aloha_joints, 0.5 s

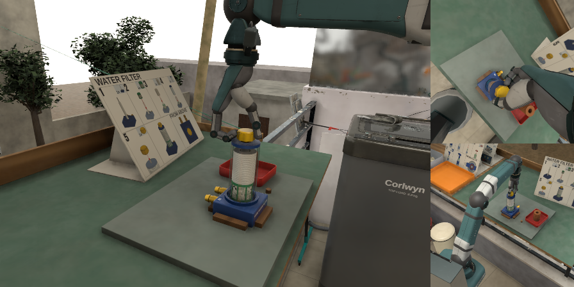R joints 6 28 61 91 -6, 570 -38 188, -60 -1 -80, 80 1 -60, 24, tips 17 35 125, 23 73 96, 4 76 100. Torso joints 572. Base. Camera 477 495 351, 28 -90 -32, -95 -31 4
[0.097, 0.487, 1.056, 1.593, -0.107, 0.25, 0.017, 0.035, 0.125, 0.023, 0.073, 0.096, 0.004, 0.076, 0.100, 0.572, 0.000, 0.000, 0.000]

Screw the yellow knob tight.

[0.129, 0.420, 1.167, 1.556, 0.788, 0.09, 0.017, 0.063, 0.113, 0.023, 0.069, 0.096, 0.004, 0.072, 0.100, 0.571, 0.000, 0.000, 0.000]
